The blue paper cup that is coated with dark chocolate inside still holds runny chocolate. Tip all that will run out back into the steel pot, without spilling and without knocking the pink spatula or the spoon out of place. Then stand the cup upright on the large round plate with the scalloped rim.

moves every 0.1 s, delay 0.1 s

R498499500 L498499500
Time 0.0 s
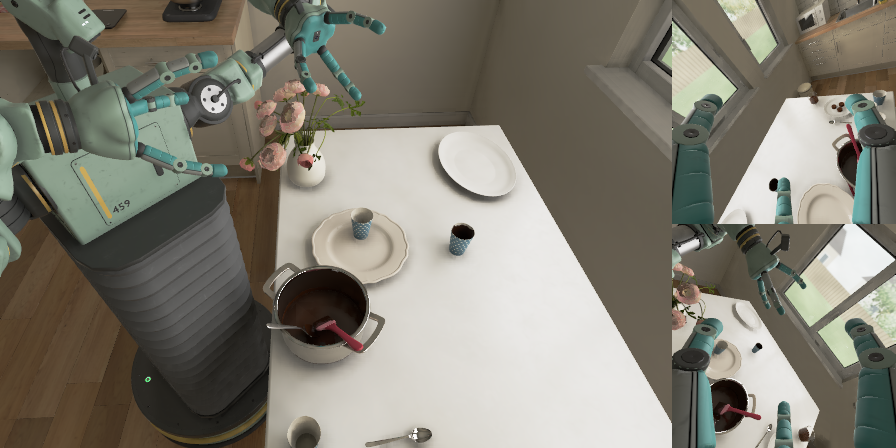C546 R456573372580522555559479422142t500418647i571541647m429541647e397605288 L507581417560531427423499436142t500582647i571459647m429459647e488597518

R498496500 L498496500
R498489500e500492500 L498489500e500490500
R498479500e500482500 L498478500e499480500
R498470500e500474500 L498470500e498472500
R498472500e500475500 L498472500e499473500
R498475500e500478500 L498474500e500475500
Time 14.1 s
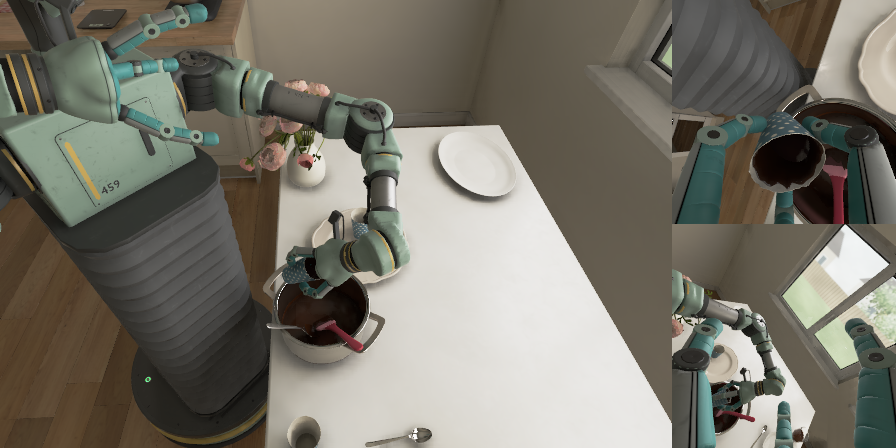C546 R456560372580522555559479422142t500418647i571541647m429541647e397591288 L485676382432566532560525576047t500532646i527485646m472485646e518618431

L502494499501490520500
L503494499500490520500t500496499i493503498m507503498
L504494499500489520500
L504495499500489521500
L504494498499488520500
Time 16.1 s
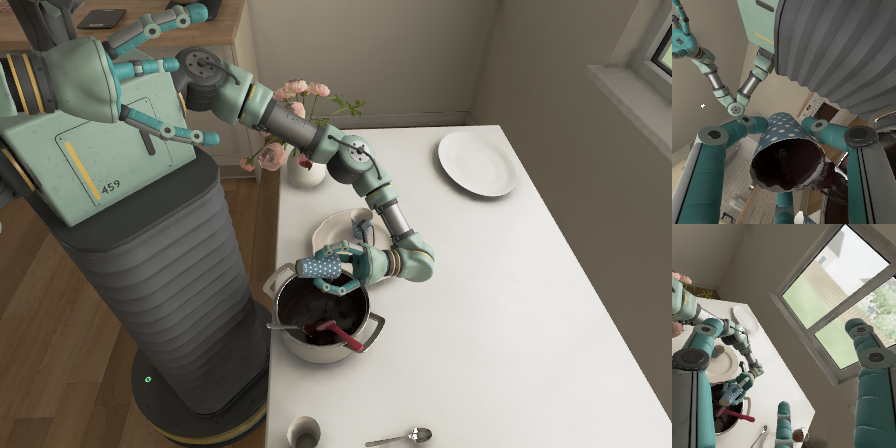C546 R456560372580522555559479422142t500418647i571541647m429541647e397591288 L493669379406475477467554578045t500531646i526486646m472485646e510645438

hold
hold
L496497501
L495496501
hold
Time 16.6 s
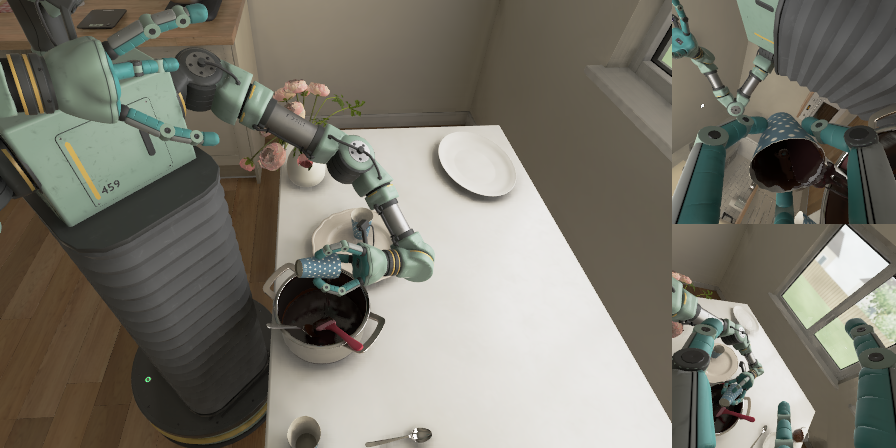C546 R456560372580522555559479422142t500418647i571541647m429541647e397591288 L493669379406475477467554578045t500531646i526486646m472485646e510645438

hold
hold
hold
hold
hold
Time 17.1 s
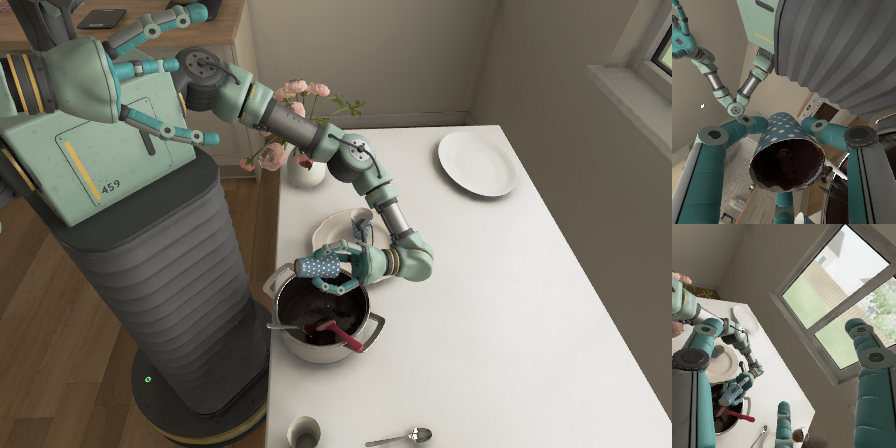C546 R456560372580522555559479422142t500418647i571541647m429541647e397591288 L492668379406475477467554578045t500531646i526486646m472485646e510645439

hold
hold
hold
hold
hold
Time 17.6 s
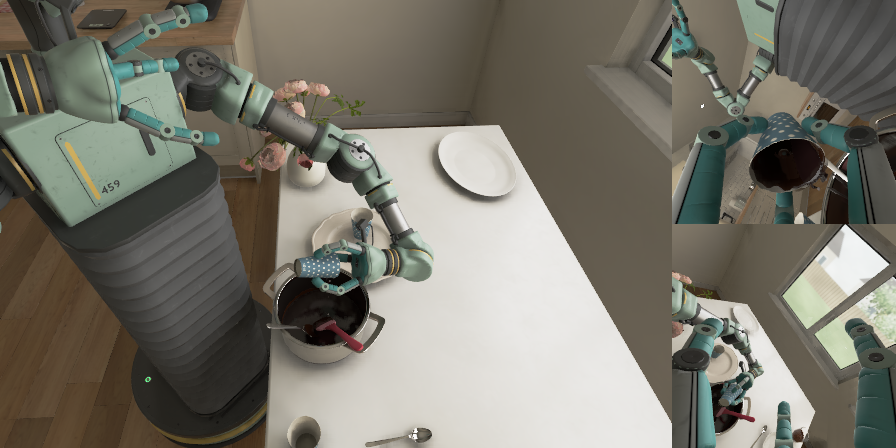C546 R456560372580522555559479422142t500418647i571541647m429541647e397591288 L492668379406475477467554578045t500531646i526486646m472485646e510645439

hold
hold
hold
hold
hold
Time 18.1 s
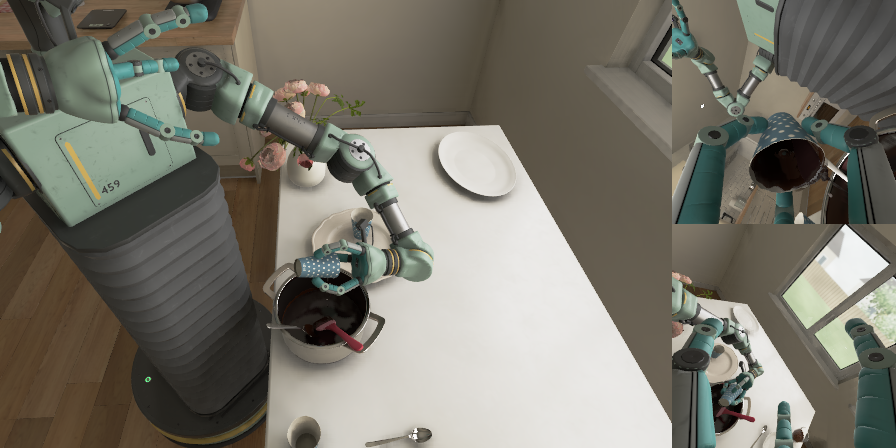C546 R456560372580522555559479422142t500418647i571541647m429541647e397591288 L492668379406475477467554578045t500531646i526486646m472485646e510645439

hold
hold
hold
hold
hold
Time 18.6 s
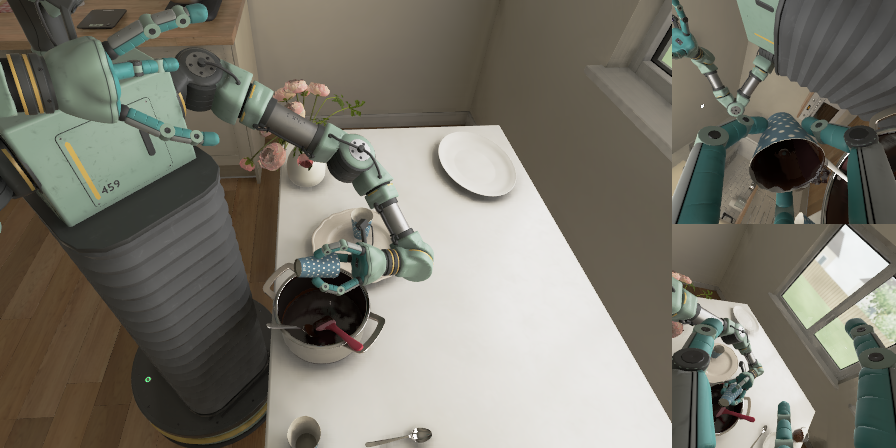C546 R456560372580522555559479422142t500418647i571541647m429541647e397591288 L492668379406475477467554578045t500531646i526486646m472485646e510645439

hold
hold
hold
hold
hold
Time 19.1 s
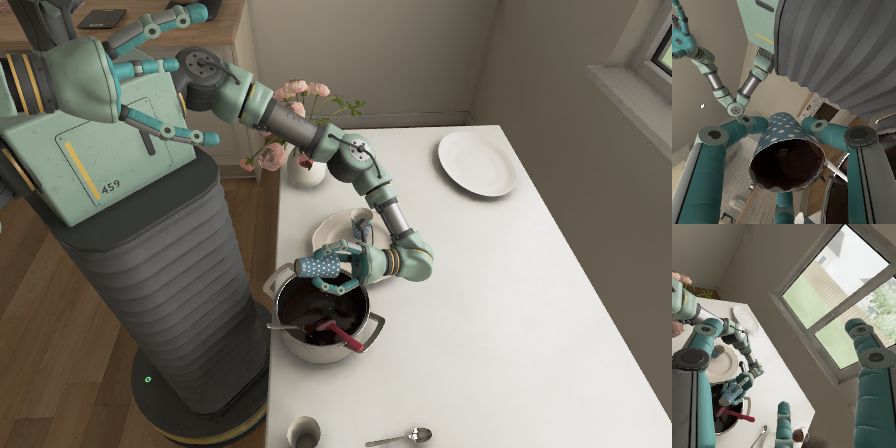C546 R456560372580522555559479422142t500418647i571541647m429541647e397591288 L492668379406475477467554578045t500531646i526486646m472485646e510645439

hold
hold
hold
hold
hold
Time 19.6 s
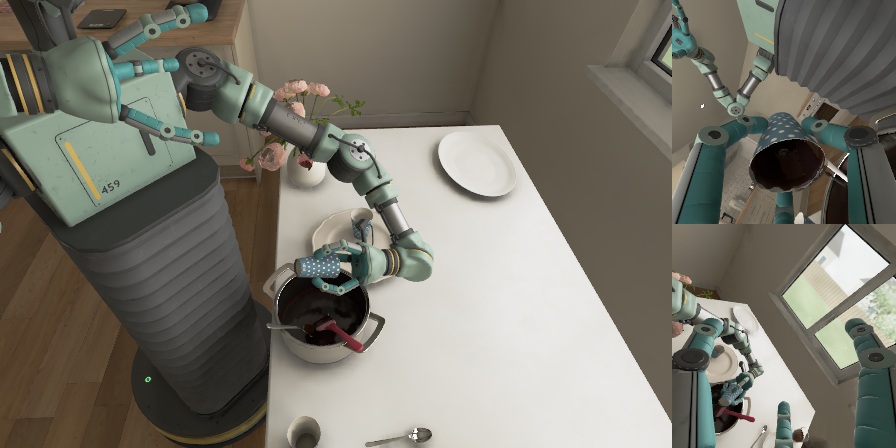C546 R456560372580522555559479422142t500418647i571541647m429541647e397591288 L492668379406475477467554578045t500531646i526486646m472485646e510645439

hold
Lm507503498
hold
hold
hold
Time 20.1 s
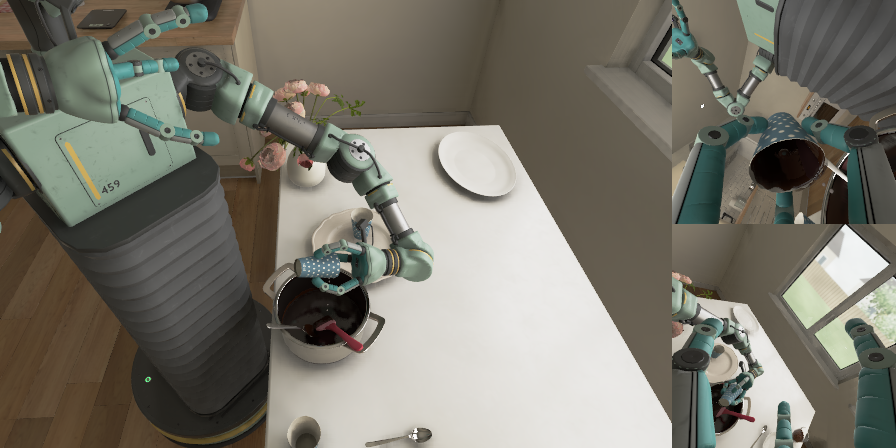C546 R456560372580522555559479422142t500418647i571541647m429541647e397591288 L492668379406475477467554578045t500531646i526486646m472485646e510645439

hold
hold
hold
hold
hold
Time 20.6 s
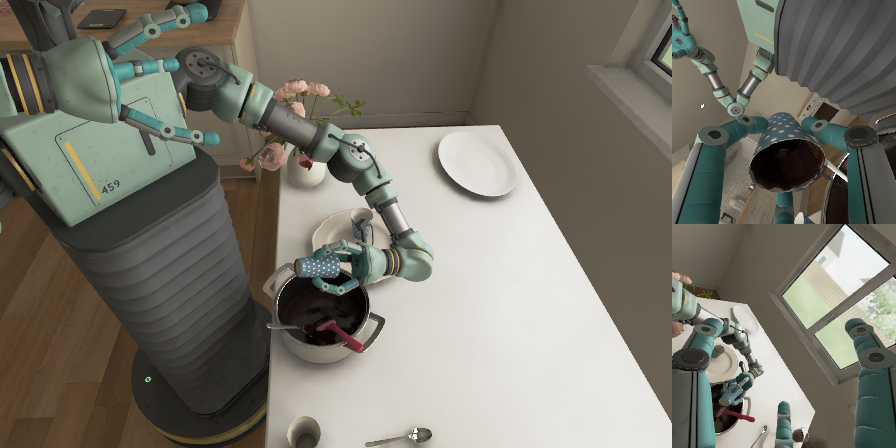C546 R456560372580522555559479422142t500418647i571541647m429541647e397591288 L492668379406475477467554578045t500531646i526486646m472485646e510645439

hold
hold
hold
hold
hold
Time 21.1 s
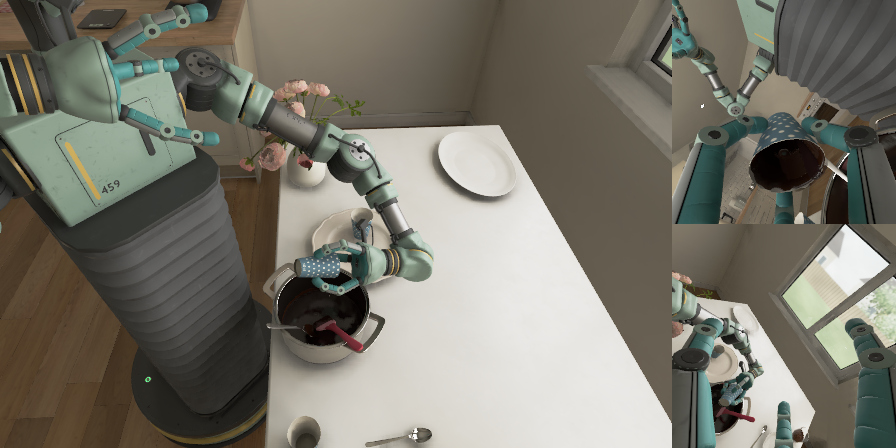C546 R456560372580522555559479422142t500418647i571541647m429541647e397591288 L492668379406475477467554578045t500531646i526486646m472485646e510645439

hold
hold
hold
hold
hold
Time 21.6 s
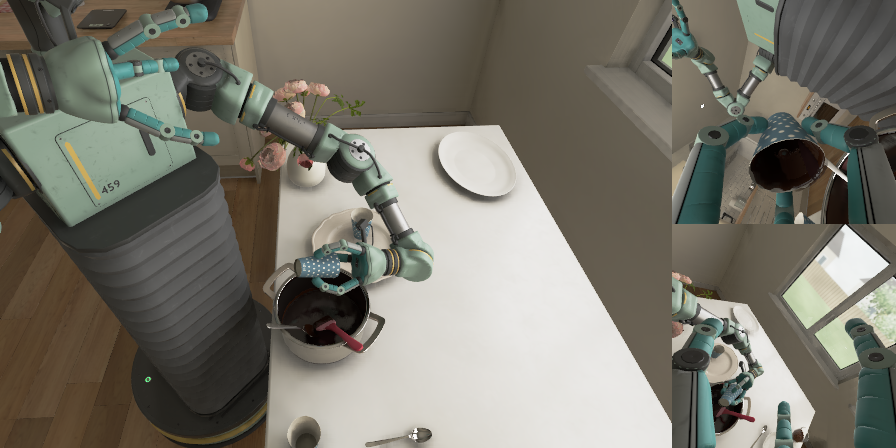C546 R456560372580522555559479422142t500418647i571541647m429541647e397591288 L492668379406475477467554578045t500531646i526486646m472485646e510645439

hold
hold
hold
hold
hold
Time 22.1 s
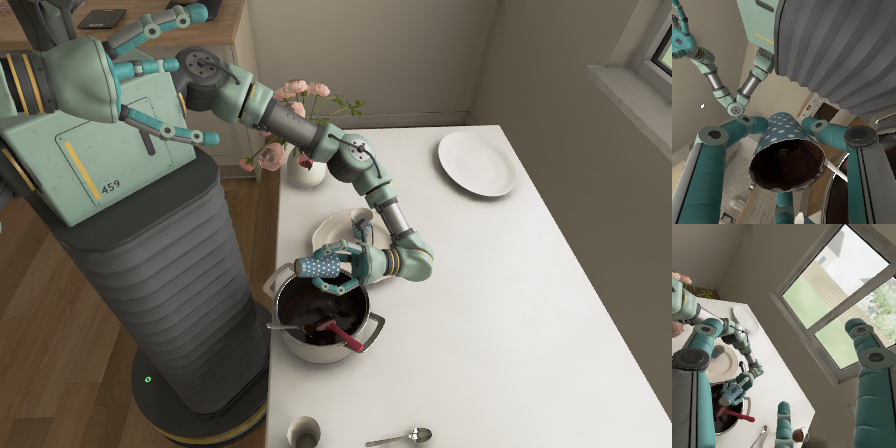C546 R456560372580522555559479422142t500418647i571541647m429541647e397591288 L492668379406475477467554578045t500531646i526486646m472485646e510645439

hold
hold
hold
hold
hold
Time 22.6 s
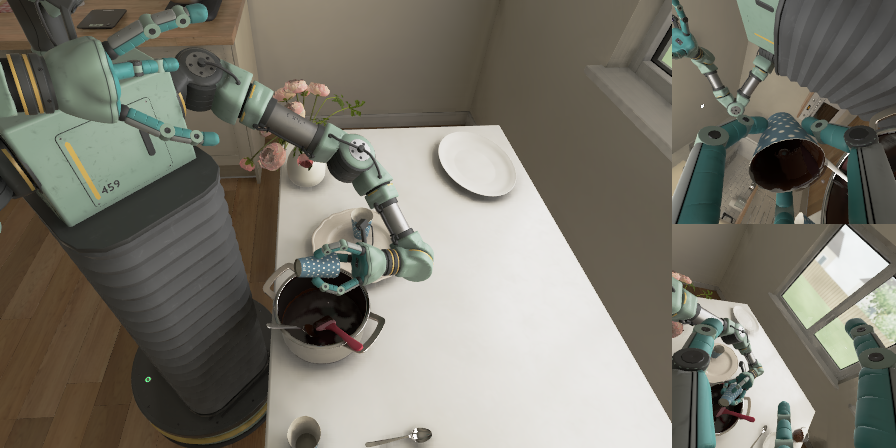C546 R456560372580522555559479422142t500418647i571541647m429541647e397591288 L492668379406475477467554578045t500531646i526486646m472485646e510645439

hold
hold
hold
hold
hold
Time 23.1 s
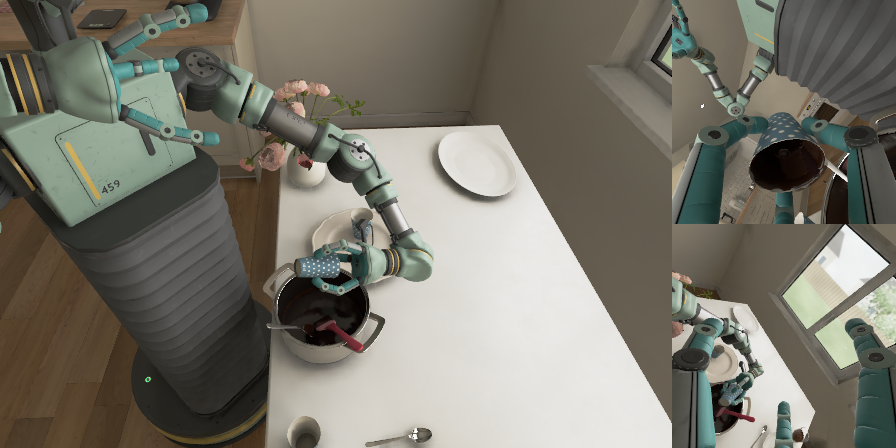C546 R456560372580522555559479422142t500418647i571541647m429541647e397591288 L492668379406475477467554578045t500531646i526486646m472485646e510645439

hold
hold
hold
hold
hold
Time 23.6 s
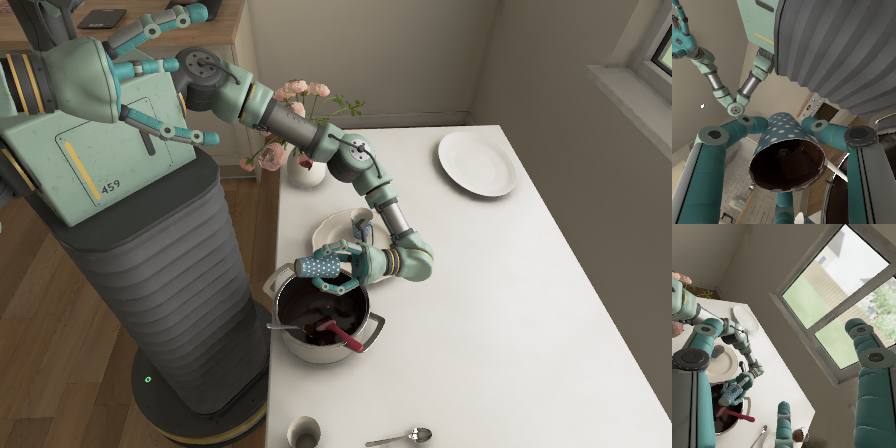C546 R456560372580522555559479422142t500418647i571541647m429541647e397591288 L492668379406475477467554578045t500531646i526486646m472485646e510645439

hold
hold
hold
hold
hold
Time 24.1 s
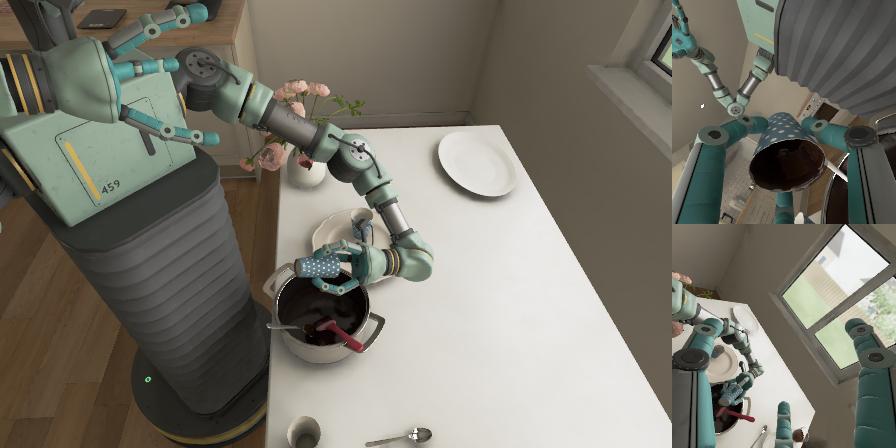C546 R456560372580522555559479422142t500418647i571541647m429541647e397591288 L492668379406475477467554578045t500531646i526486646m472485646e510645439

hold
hold
hold
hold
hold
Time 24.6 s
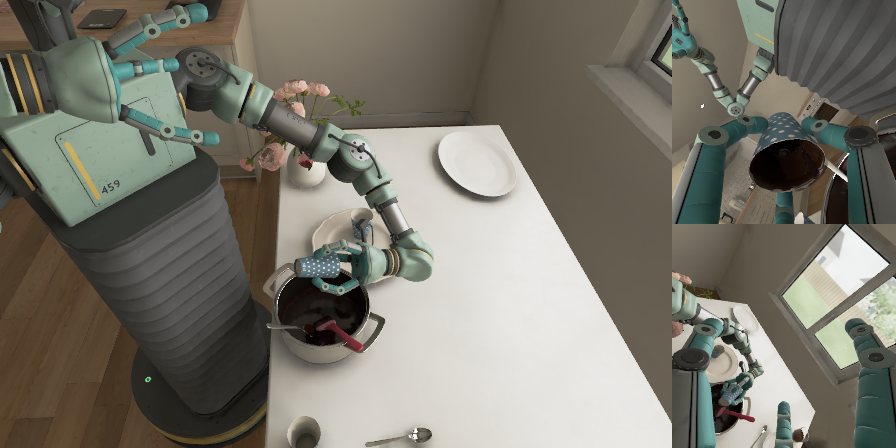C546 R456560372580522555559479422142t500418647i571541647m429541647e397591288 L492668379406475477467554578045t500531646i526486646m472485646e510645439

L495499500502504494500
L493499499504508486500
L490500499506512478500
L488501499507514473500
L487503501506515470500
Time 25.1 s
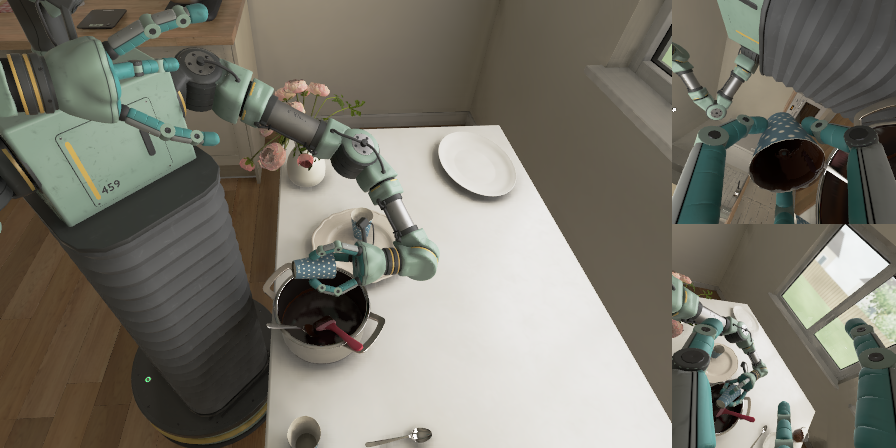C546 R456560372580522555559479422142t500418647i571541647m429541647e397591288 L490670379401492486484554583045t500531646i526486646m472485646e512641438

L487504502505514469500
L488505503504514469500
L489506504503513469500
L493505509502513468500
L498503515500512468500
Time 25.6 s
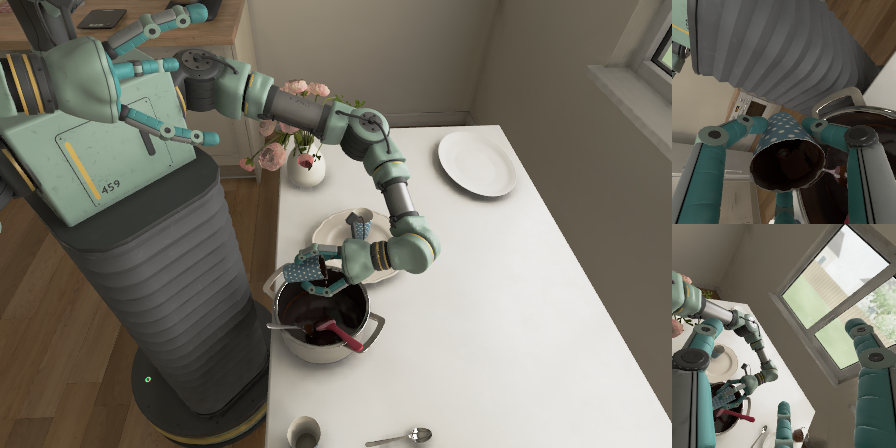C546 R456560372580522555559479422142t500418647i571541647m429541647e397591288 L486674380408538508526546585045t500531646i526486646m472485646e517628438

L506499523499512468500
L511497530497512469500
L518496537496512469500
L522496541495512470500
L527498545495512471500
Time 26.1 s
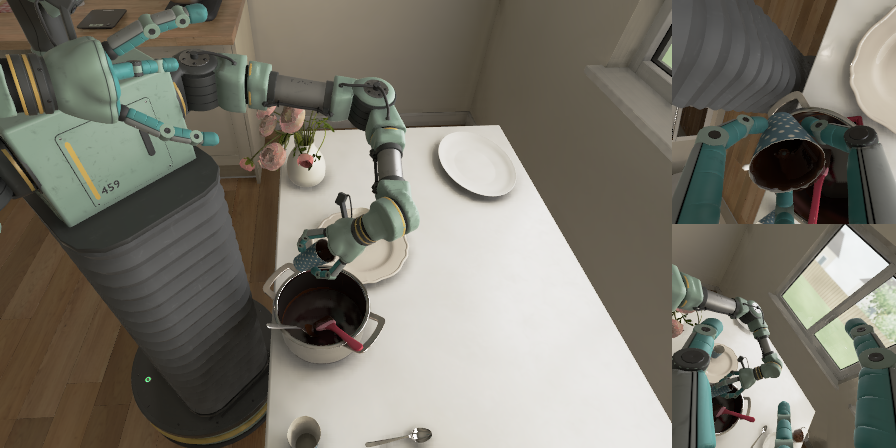C546 R456560372580522555559479422142t500418647i571541647m429541647e397591288 L491675392438576520558528576045t500531646i526486646m472485646e521615448

L529500547494513472500
L531505549493513473500
L532510549492513474500
L533517548491512476500
L533524547491512477500
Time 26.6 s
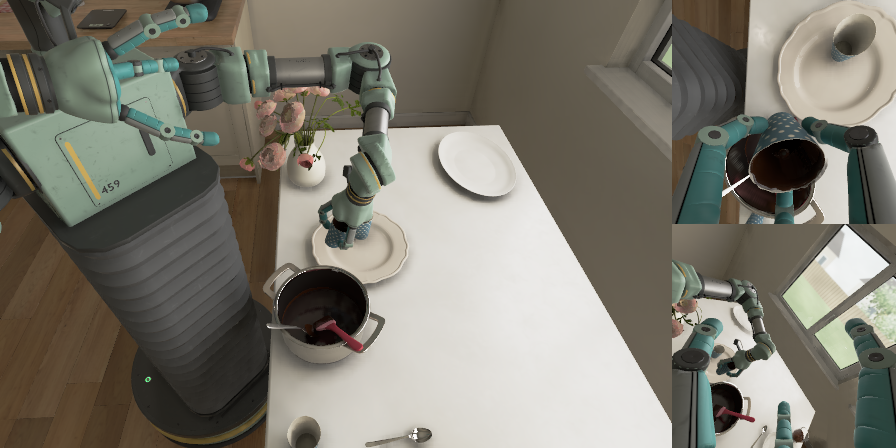C546 R456560372580522555559479422142t500418647i571541647m429541647e397591288 L506678413478596518579506561045t500531646i526486646m472485646e519605469

L531533543490513478500
L528540538491513480500
L520542529493512486500
L514540520496510492500
L507533511498507497500
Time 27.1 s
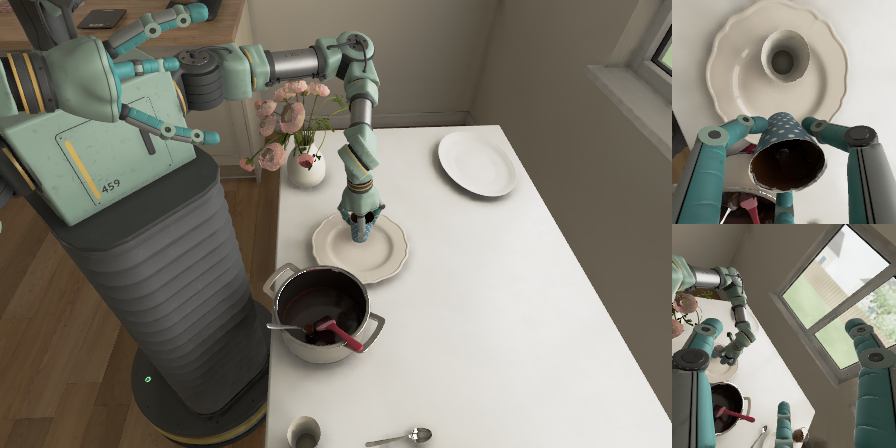C546 R456560372580522555559479422142t500418647i571541647m429541647e397591288 L520694429508599506588490546045t500531646i526486646m472485646e512609491

L503525506499505499500
L500514502
hold
hold
hold
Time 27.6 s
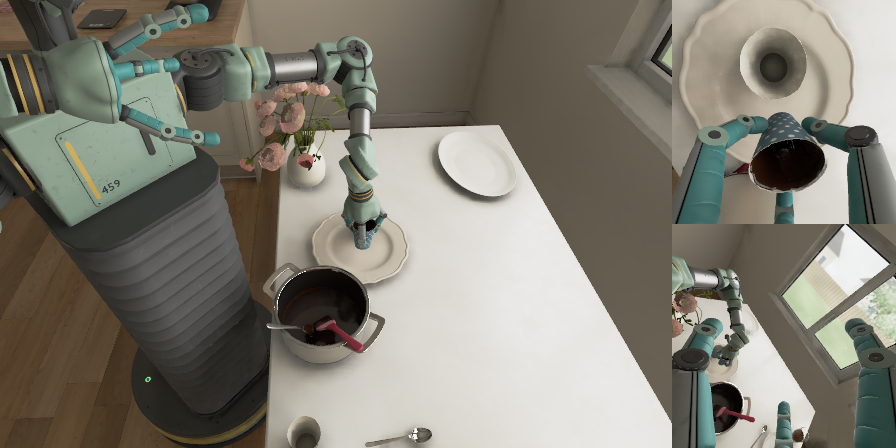C546 R456560372580522555559479422142t500418647i571541647m429541647e396591288 L521703432510599504591489541045t500531646i526486646m472485646e510612492

hold
hold
hold
L500498499
L501498499
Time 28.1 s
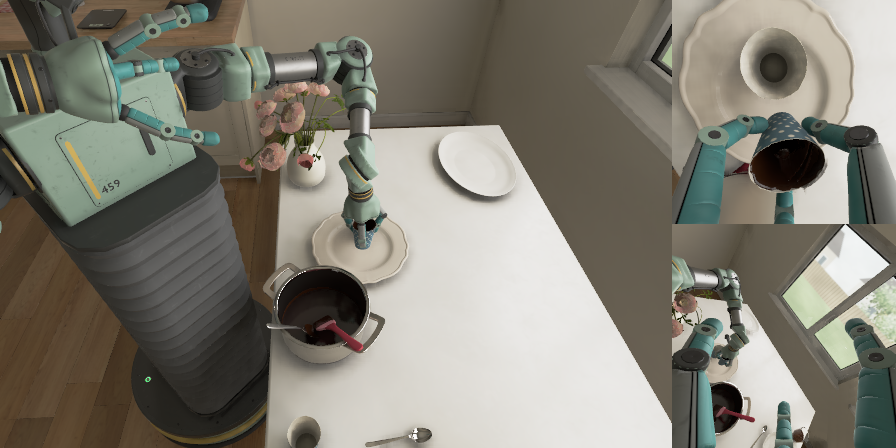C546 R456560372580522555559479422142t500418647i571541647m429541647e397591288 L521703432510599504591489541045t500531646i526486646m472485646e510612492

hold
hold
hold
hold
L500505499500501499500
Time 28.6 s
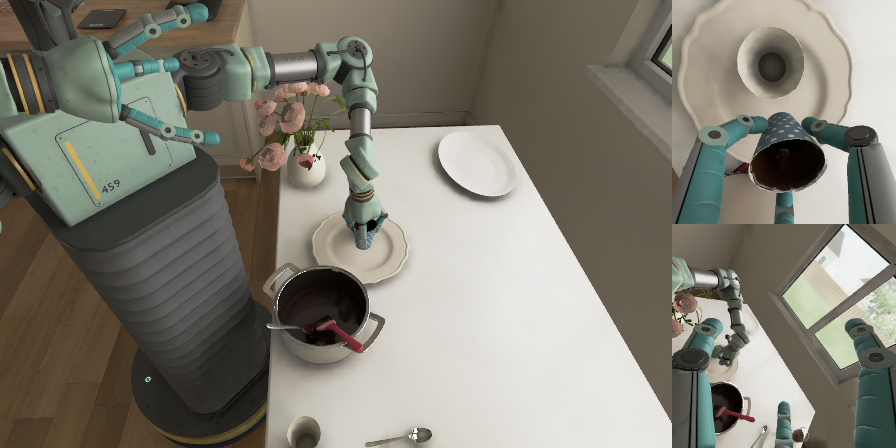C546 R456560372580522555559479422142t500418647i571541647m429541647e397591288 L522703431510599504591489541045t500531646i526486646m472485646e511612492

L501512499500502498500
L502519499499503498500
L503520500499503499500e503507492
L502518500499503499500e503506492
L500515500
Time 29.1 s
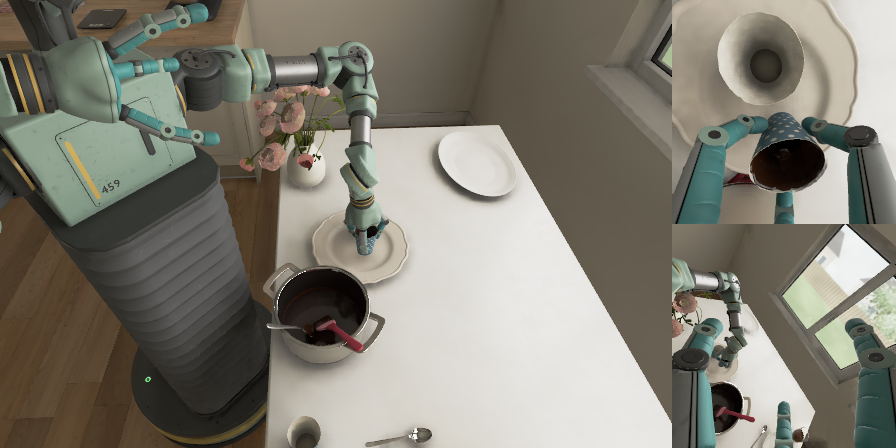C546 R456560372580522555559479422142t500418647i571541647m429541647e397591288 L523710431512599503592488538045t500531646i526486646m472485646e511615490

L499511500
L498507501
hold
L499500500
hold
